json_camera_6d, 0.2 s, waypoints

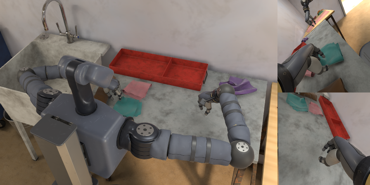R 319 87 1408, 6 74 67, -44 -59 68, 12, tips 15 28 124, 15 66 125, 7 44 74, -10 40 66, -21 39 60. L -125 34 1569, 25 75 61, -91 -3 42, 17, tips 15 -24 124, 15 -69 125, 6 -44 74, -10 -40 66, -21 -39 59. Base. Camera 1141, -6 -73 -68
{"right": {"position": [0.319, 0.087, 1.408], "rotation": [-0.898, 0.333, -0.287, -0.435, -0.586, 0.683], "gripper": 0.012, "thumb": [0.015, 0.028, 0.124], "index": [0.015, 0.066, 0.125], "middle": [0.007, 0.044, 0.074], "ring": [-0.010, 0.040, 0.066], "little": [-0.021, 0.039, 0.060]}, "left": {"position": [-0.125, 0.034, 1.569], "rotation": [-0.332, 0.658, -0.676, -0.908, -0.031, 0.417], "gripper": 0.017, "thumb": [0.015, -0.024, 0.124], "index": [0.015, -0.069, 0.125], "middle": [0.006, -0.044, 0.074], "ring": [-0.010, -0.040, 0.066], "little": [-0.021, -0.039, 0.059]}, "base": [0.000, 0.000, 0.000]}

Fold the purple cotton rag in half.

{"right": {"position": [0.319, 0.087, 1.408], "rotation": [-0.898, 0.333, -0.287, -0.435, -0.586, 0.683], "gripper": 0.012, "thumb": [0.015, 0.027, 0.124], "index": [0.015, 0.065, 0.125], "middle": [0.006, 0.043, 0.073], "ring": [-0.010, 0.040, 0.066], "little": [-0.021, 0.039, 0.060]}, "left": {"position": [-0.124, 0.019, 1.557], "rotation": [-0.296, 0.664, -0.687, -0.936, -0.058, 0.347], "gripper": 0.017, "thumb": [0.015, -0.024, 0.124], "index": [0.015, -0.069, 0.125], "middle": [0.006, -0.044, 0.074], "ring": [-0.010, -0.040, 0.066], "little": [-0.021, -0.039, 0.059]}, "base": [0.000, 0.000, 0.000]}
